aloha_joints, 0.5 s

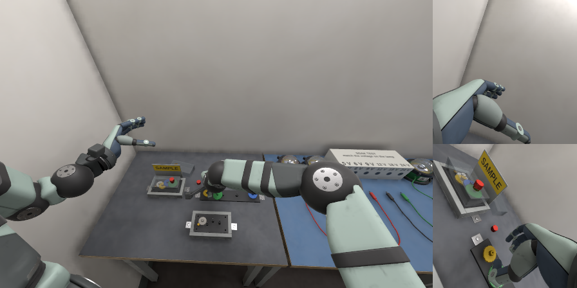R joints 106 -14 64 81 48 14 -22, 486 169 55, 0 1 -100, 87 49 0, 27, tips 13 12 90, 13 66 92, 5 37 62, -8 34 55. L joints 170 29 -55 143 -78 25 -11, 445 332 336, 75 -62 -22, -66 -70 -26, 81, tips 13 10 103, 18 -89 104, 3 -89 105, -11 -90 102. Torso joints 686. Base. Camera 134 26 627, 72 21 -66, 28 -96 0
[2.967, 0.498, -0.956, 2.499, -1.360, 0.441, -0.201, 1.00, 0.013, 0.010, 0.103, 0.018, -0.089, 0.104, 0.003, -0.089, 0.105, -0.011, -0.090, 0.102, 1.855, -0.248, 1.112, 1.409, 0.832, 0.246, -0.387, 0.33, 0.013, 0.012, 0.090, 0.013, 0.066, 0.092, 0.005, 0.037, 0.062, -0.008, 0.034, 0.055, 0.686, 0.000, 0.000, 0.000]

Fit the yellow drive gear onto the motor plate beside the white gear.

[2.966, 0.498, -0.955, 2.498, -1.359, 0.442, -0.199, 1.00, 0.013, 0.010, 0.103, 0.018, -0.089, 0.104, 0.003, -0.089, 0.105, -0.011, -0.090, 0.102, 1.808, -0.258, 1.072, 1.382, 0.789, 0.265, -0.405, 0.33, 0.013, 0.012, 0.090, 0.013, 0.066, 0.092, 0.005, 0.037, 0.062, -0.008, 0.034, 0.055, 0.686, 0.000, 0.000, 0.000]
